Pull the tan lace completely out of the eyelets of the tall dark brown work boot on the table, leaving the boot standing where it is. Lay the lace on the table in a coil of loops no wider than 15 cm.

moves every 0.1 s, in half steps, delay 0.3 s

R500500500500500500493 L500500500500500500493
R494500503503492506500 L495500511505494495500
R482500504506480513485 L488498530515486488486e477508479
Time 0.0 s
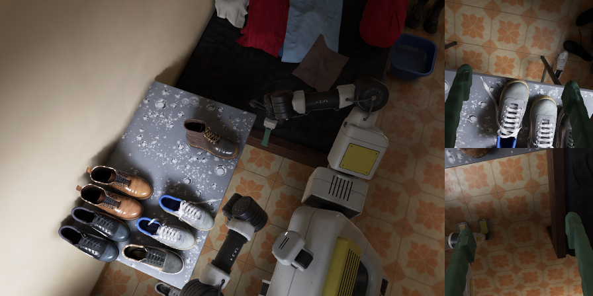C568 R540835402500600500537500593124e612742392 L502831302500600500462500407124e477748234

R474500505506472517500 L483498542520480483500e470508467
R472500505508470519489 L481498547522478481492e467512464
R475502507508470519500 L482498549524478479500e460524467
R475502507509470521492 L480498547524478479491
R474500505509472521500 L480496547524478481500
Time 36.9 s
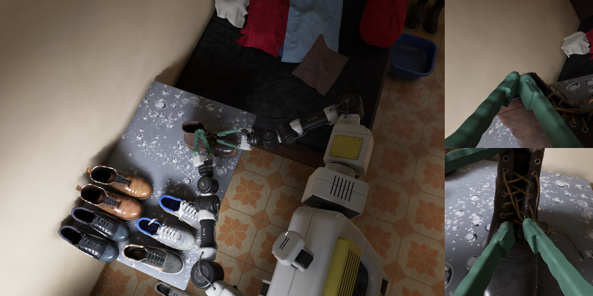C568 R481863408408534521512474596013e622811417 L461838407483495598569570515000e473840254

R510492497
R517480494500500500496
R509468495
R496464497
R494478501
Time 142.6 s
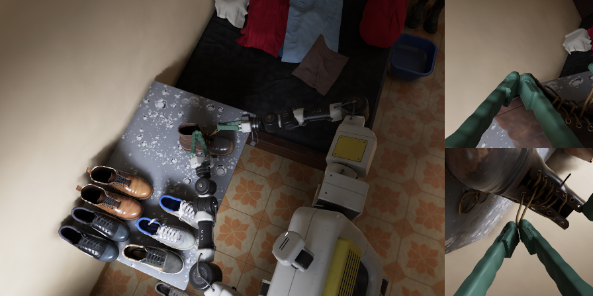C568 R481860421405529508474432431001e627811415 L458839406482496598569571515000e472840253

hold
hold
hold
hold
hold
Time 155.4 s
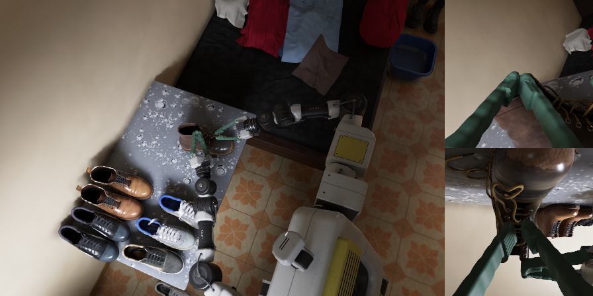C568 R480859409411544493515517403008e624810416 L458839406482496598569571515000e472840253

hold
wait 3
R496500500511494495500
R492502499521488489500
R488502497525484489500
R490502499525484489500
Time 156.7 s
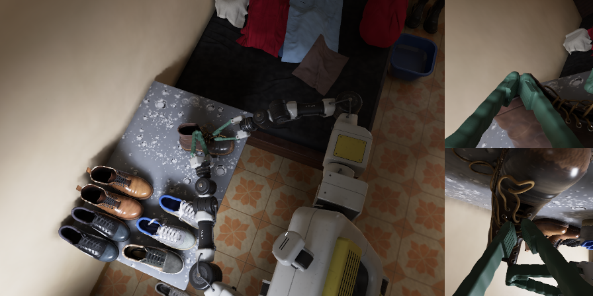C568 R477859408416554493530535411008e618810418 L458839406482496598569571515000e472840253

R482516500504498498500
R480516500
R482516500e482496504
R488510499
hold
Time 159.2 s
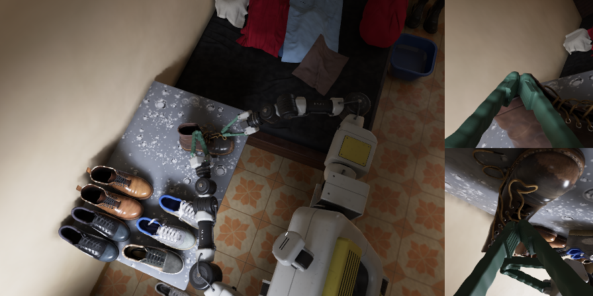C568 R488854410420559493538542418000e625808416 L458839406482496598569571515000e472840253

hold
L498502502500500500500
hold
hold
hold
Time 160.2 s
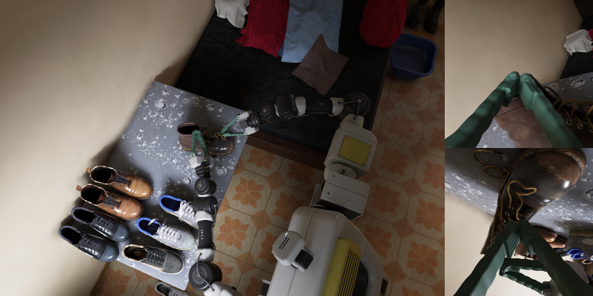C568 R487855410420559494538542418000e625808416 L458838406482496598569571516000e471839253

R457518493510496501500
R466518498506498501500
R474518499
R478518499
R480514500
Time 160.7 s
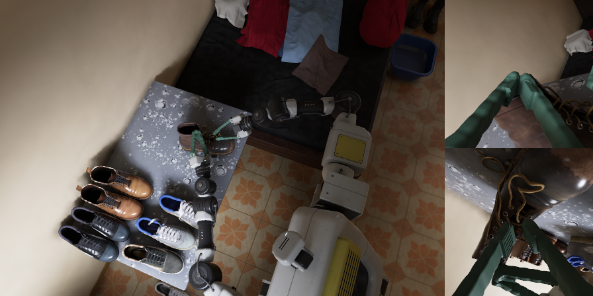C568 R478858408419559495540549422012e617809418 L458838406482495598569571516000e471839253

R488510501
hold
hold
hold
hold
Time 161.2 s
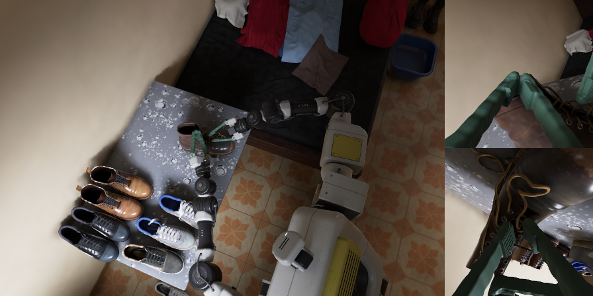C568 R473861408419559495540549422012e611809420 L458838406482495598569571516000e471839253

R498502502500500500488
hold
hold
R500502500
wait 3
R506498503
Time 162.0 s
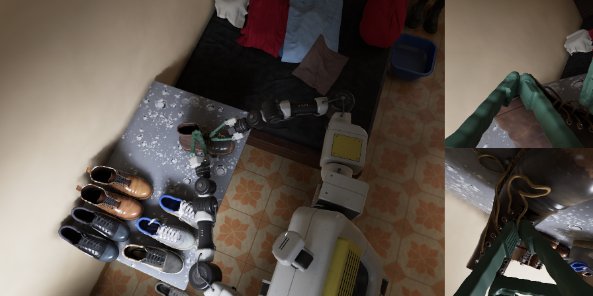C568 R473861408419559495540549422001e611809420 L458838406482495598569571516000e471839253

R513496505
R515494504
R517494504
R525488505
R535480504
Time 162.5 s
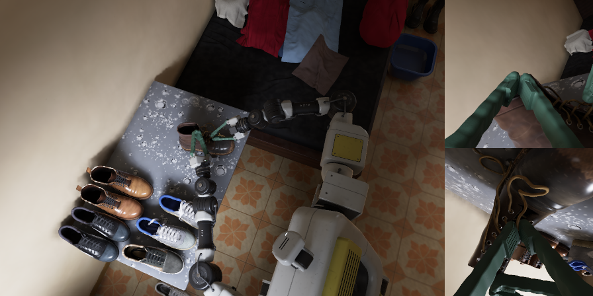C568 R475861408419559496540549422001e612809419 L458838406482495598569571516000e471839253

R539478505
R543480509496502500500
R550482514492506501500
R557484517488508499500
R559486521486508500500
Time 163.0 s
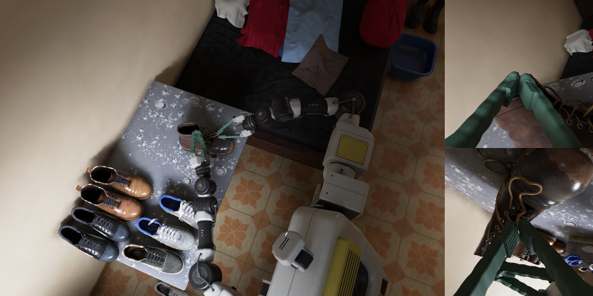C568 R483856409419559496539549422001e620808417 L458838406482495598569571516000e471839253

R557488523486510500500e555506475
R557490523488510499500
R557490523488510499500
R559490523486510500500
R557488521486510500500
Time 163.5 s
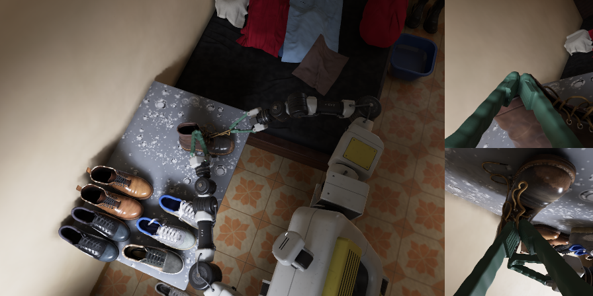C568 R499852414418558496533540414001e635808411 L458838406482495598569571516000e471839253

R553488520488508501500
R545492519490508501500
R528496513
hold
hold
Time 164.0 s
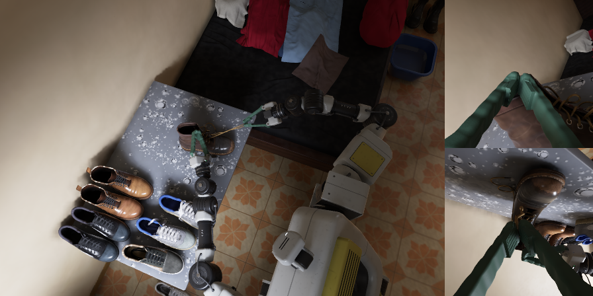C568 R514848419418557497524530408001e649809403 L458838406482495598569571516000e471839253

hold
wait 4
R500502502498500500500
hold
R498506498
R489520489496504500500
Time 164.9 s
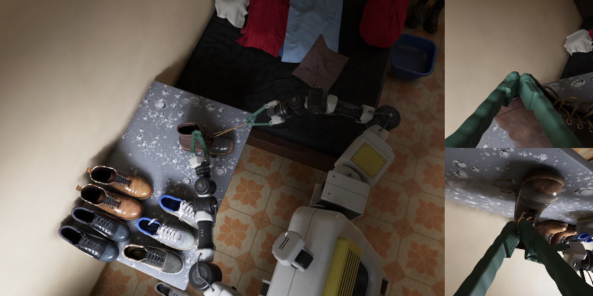C568 R516848420418557497523528407001e652809401 L458838406482495598569571516000e471839253

R481538480492508499500e495508507
R476552471490508499500e491510509
R474556467488510501500
R474560465486510502500
R474560467488510499500
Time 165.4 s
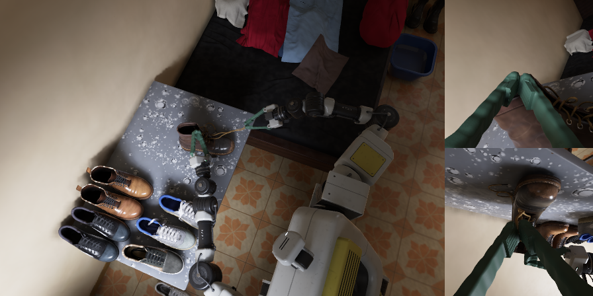C568 R514853417418557497520524405001e651810401 L458838406482495598569571516000e471839253

R476554469490508499500
R483544474490506501511
R490524487494504501500
hold
hold
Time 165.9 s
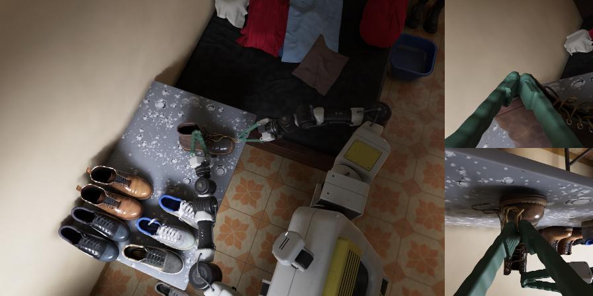C568 R507868408417556498512514402001e646810405 L458838406482495598569571516000e472839253

hold
hold
R500496502
R500478502
R500458502e507506495
R496440502
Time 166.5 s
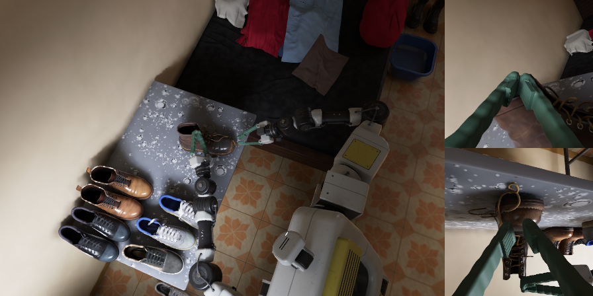C568 R506870407417556498510512401012e645810406 L458838406482495598569571516000e472839253

R482438502
R452460504
R424486505
R412504509
R414510508
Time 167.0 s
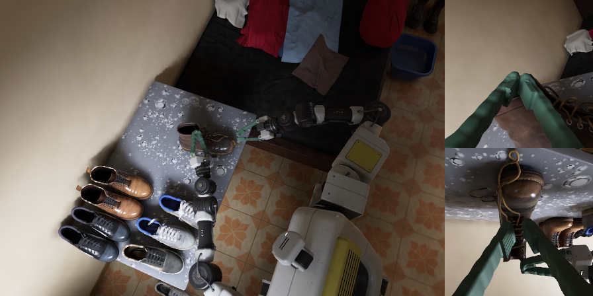C568 R504857407417556498510512401012e645810406 L458838406482495598569571516000e471840253

R428512507
R448510504
R474504503
R492502501
hold
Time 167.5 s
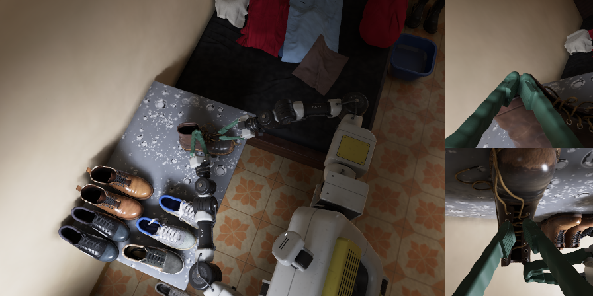C568 R483858408417556498511512401012e624809416 L458838406482495598569571516000e471840253

hold
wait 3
R502502502
hold
hold
R498502500498502500500
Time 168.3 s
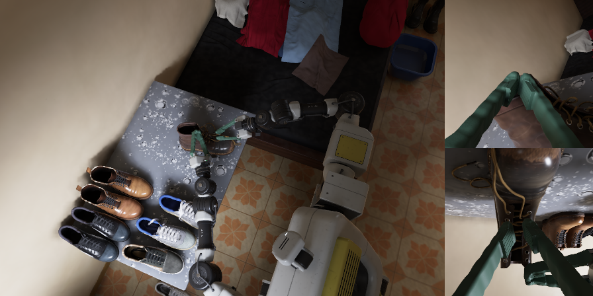C568 R481858408417556498510512401012e620809417 L458838406482495598569571516000e471840253

R492512499494512501500
R483522496488522503500
R479528494484526504500
R479526496484526502500
R479522496488520501500
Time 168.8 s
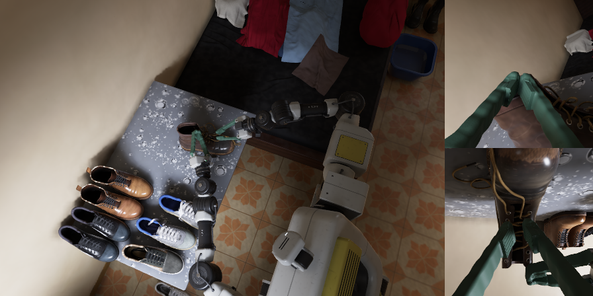C568 R481859408417556500507510401012e620809417 L458838406482495598569571516000e471840253

R482520498494512501500
R480518502
R480514504e481496506
R488510503
hold
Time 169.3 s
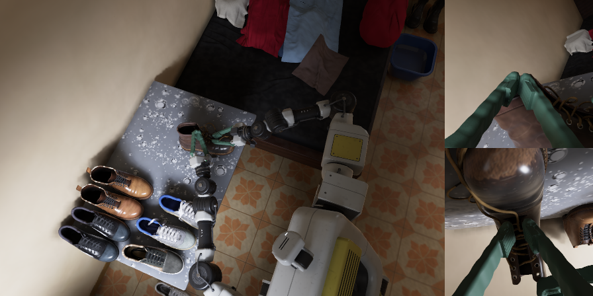C568 R476865407417555510487499401012e613811419 L458838406482495598569571516000e471840253

hold
hold
R498502500500500500488
hold
hold
hold
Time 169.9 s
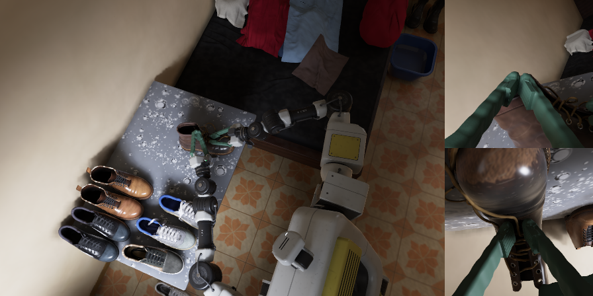C568 R473866407417555511487499401012e610810420 L458838406482495598569571516000e471839253

R500502502
hold
hold
R504498503
R511492505
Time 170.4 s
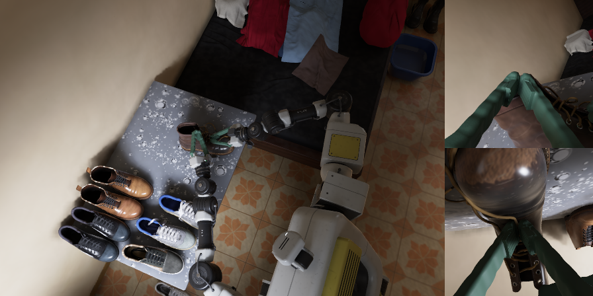C568 R473866407417555511487499401001e610810420 L458838406482495598569571516000e471839253

R515490506
R515490510502498500500
R520488516506492499500
R527486521508488499500
R531484524510488501500
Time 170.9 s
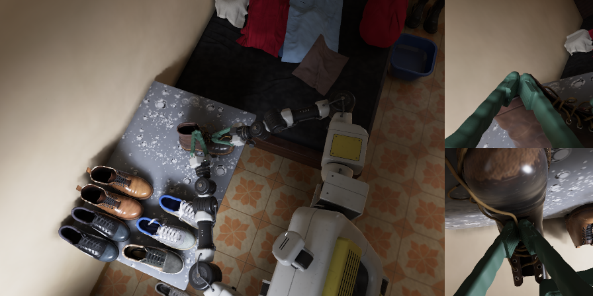C568 R476865408417555511487499401001e612810419 L458838406482495598569571516000e471839253

R529482527510488501500
R529482525510486499500
R529484525510486499500
R529484525510488501500
R527486523510488501500
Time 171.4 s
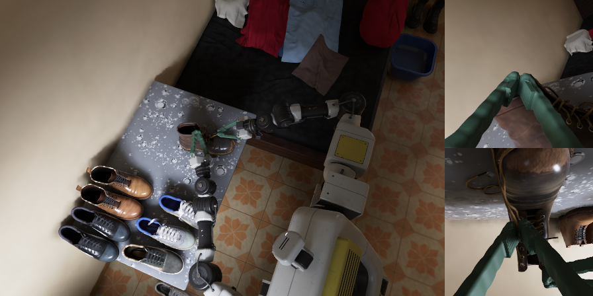C568 R483860413416554506497508400001e622809417 L458838406482495598569571516000e471839253

R516492514
hold
hold
hold
hold
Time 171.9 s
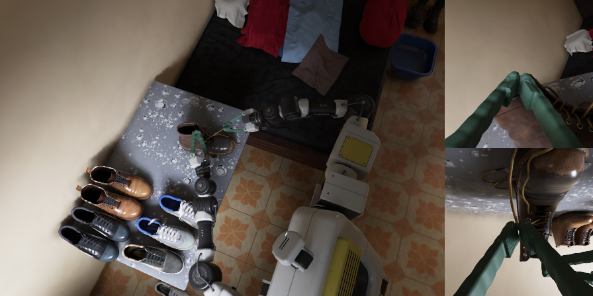C568 R489857418415553502507515401001e630809414 L458838406482495598569571516000e471839253

hold
hold
hold
hold
R515494510490502497500
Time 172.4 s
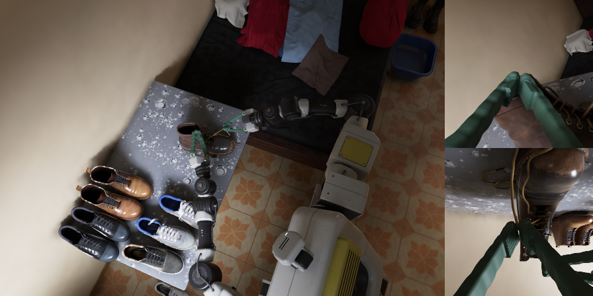C568 R489857418415553503507515401001e630809414 L458838406482495598569571516000e471839253

R535486522481506494500
R550482528475508495500
R554480530473508495500
R554480530471508493500
R552480530473508493500e525508487
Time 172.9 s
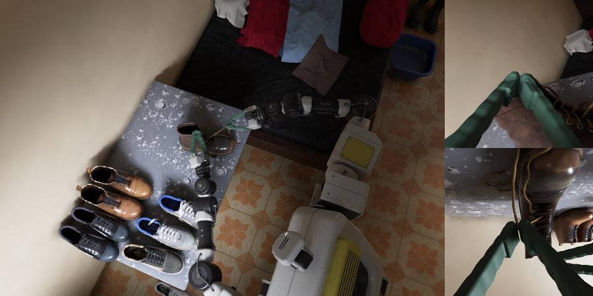C568 R493854421417555500504506400001e632809413 L458838406482495598569571516000e471839253

R550480528473508495500
R550482528473508495500
R552482530473508493500
R552482530471510493500
R552482528471510493500
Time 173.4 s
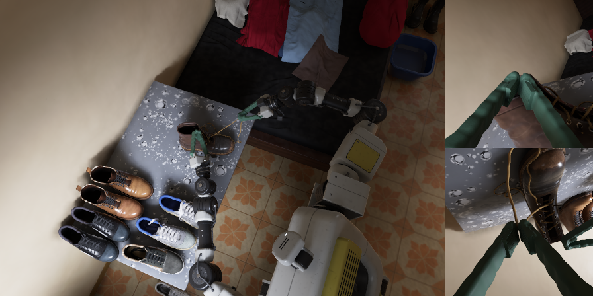C568 R508849428419558492496481402001e641810408 L458838406482495598569571516000e471840253

R550486526471508493500
R549498520469508494500
R544516513467510494500
R536544500467510492500e511510495
R527568489467510492500e511514493
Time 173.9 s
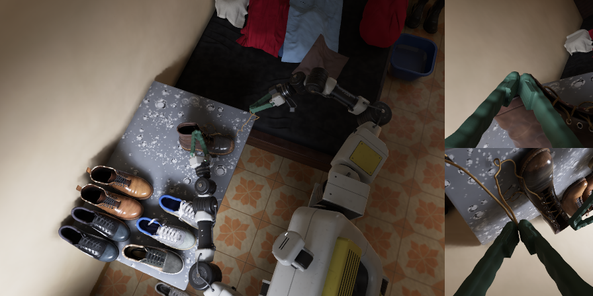C568 R522844435421559483487456411001e645809406 L458838406482495598569571516000e471839253

R520580481469510494500e517512490
R517584478471510493500e515512490
R515576478473508495500
R512560482477506497500
R507536491488504497500
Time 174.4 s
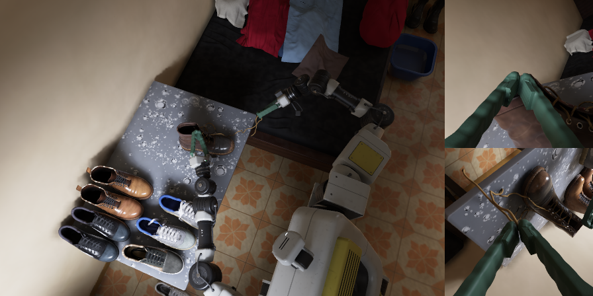C568 R531859433423557472475433430001e648811404 L458838406482495598569571516000e471839253

R502514498
hold
hold
hold
hold
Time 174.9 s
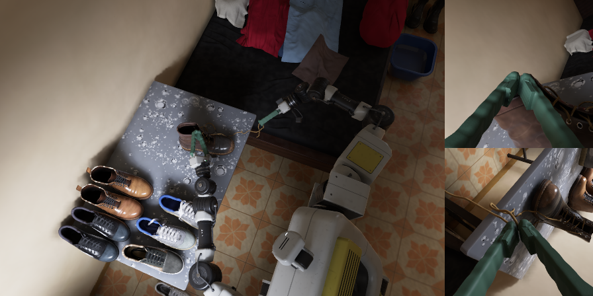C568 R533869430423555468471425441001e649813403 L458838406482495598569571516000e471839253

hold
hold
hold
hold
hold
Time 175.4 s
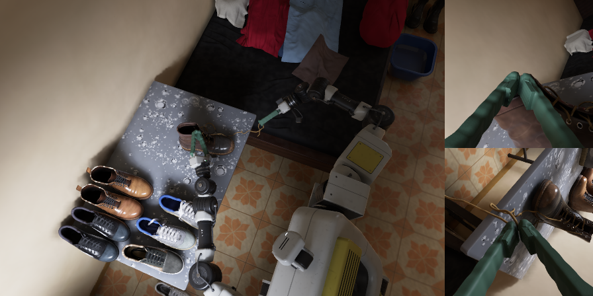C568 R533869430423555468471425441001e649813403 L458838406482495598569571516000e471839253

hold
hold
hold
hold
hold
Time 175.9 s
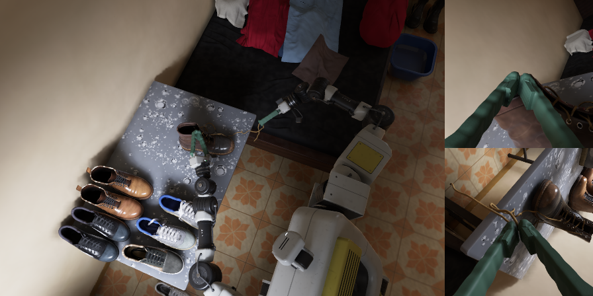C568 R533869430423555468471425440001e649813403 L458838406482495598569571516000e471839253

hold
hold
hold
hold
hold
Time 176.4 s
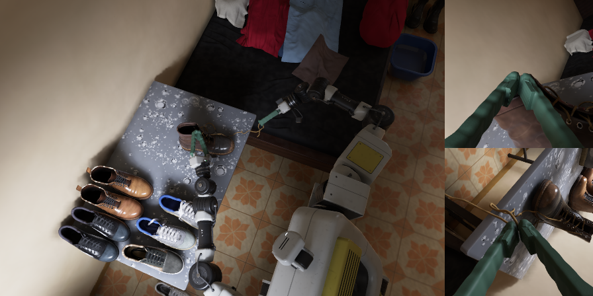C568 R533869430423555468471425440001e649813403 L458838406482495598569571516000e471839253

hold
hold
hold
hold
hold
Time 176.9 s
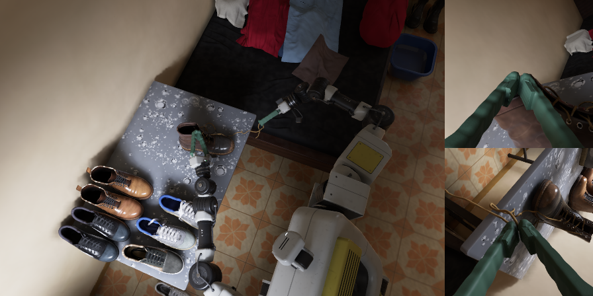C568 R533869430423555468471425440001e649813403 L458838406482495598569571516000e471839253

hold
hold
hold
hold
hold
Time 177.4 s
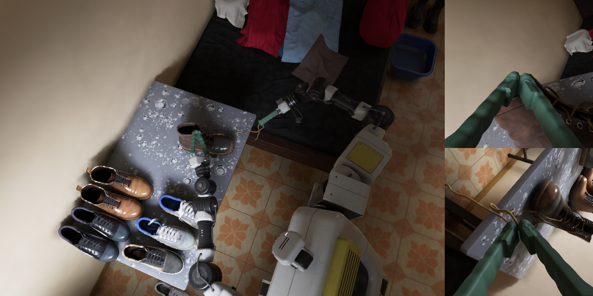C568 R533869430423555468471425440001e649813403 L458838406482495598569571516000e471839253

hold
hold
hold
hold
hold
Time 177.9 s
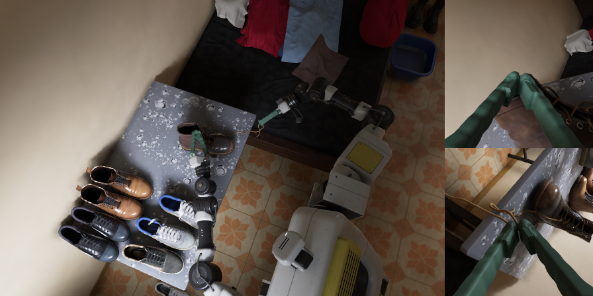C568 R533869430423555468471425440001e649813403 L458838406482495598569571516000e471839253

hold
hold
hold
hold
hold
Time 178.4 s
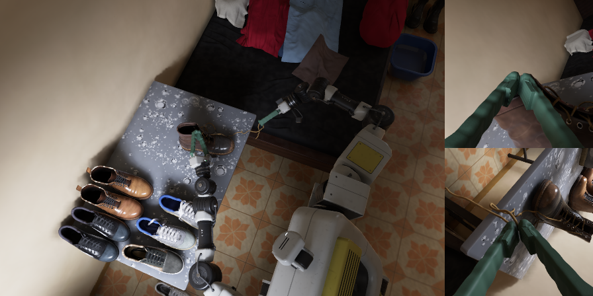C568 R533869430423555468471425440001e649813403 L458838406482495598569571516000e471839253

hold
hold
hold
R498506502500500498517
R498508502
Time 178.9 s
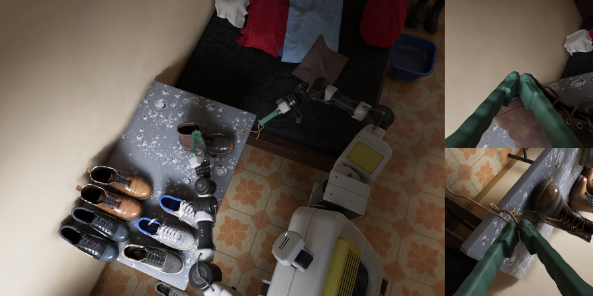C568 R533869430423555468471425440001e649813403 L458838406482495598569571516000e471839253

R500506500500500500500
R502502502
R511494507
R522486511
R524476511496502500500
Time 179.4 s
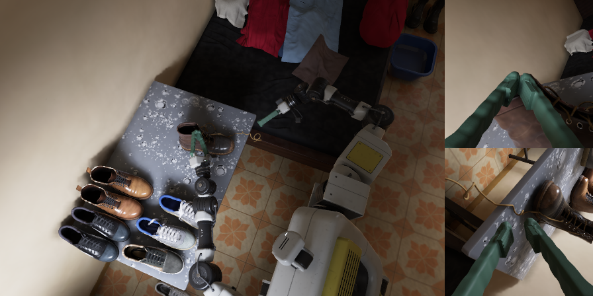C568 R533870429423555468471425440018e649813403 L458838406482495598569571516000e471839253

R519468510492502499500
R509452507481504496500e491498505
R498438502473508493500e485500512
R486438498469510494500
R475448495467508494497
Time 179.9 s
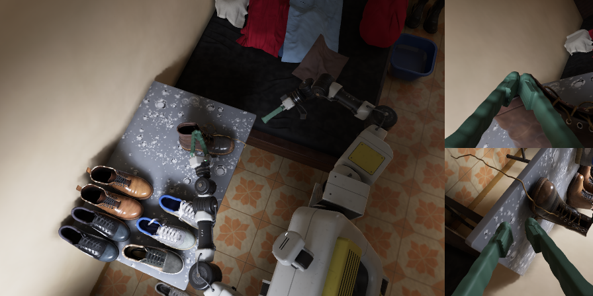C568 R538863432423554467470423444018e651812401 L458838406482495598569571516000e471839253

R456466487467508494500
R437484479469510494496
R424498471469510494500
R418506470469510494500
R414510468469510496500
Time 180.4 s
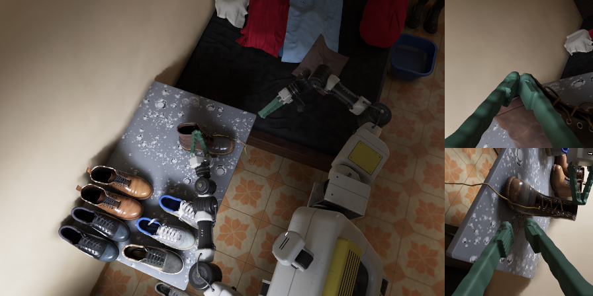C568 R531850430423548459461413472014e646812405 L458838406482495598569571516000e471839253

R412512468467510496497
R414512468467512494500
R414510468469512494500
R414510468469512496500
R412512470469512496497
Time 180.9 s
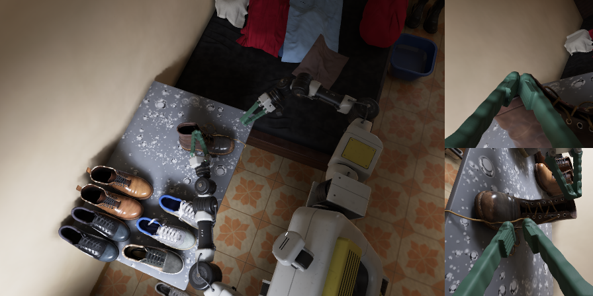C568 R508852421422540452454411502011e635812411 L458838406482495598569571516000e471839253

R412512470467512496500
R416512470469512496500
R428510472473510495500
R443506481479508496500
R469506492488506499500
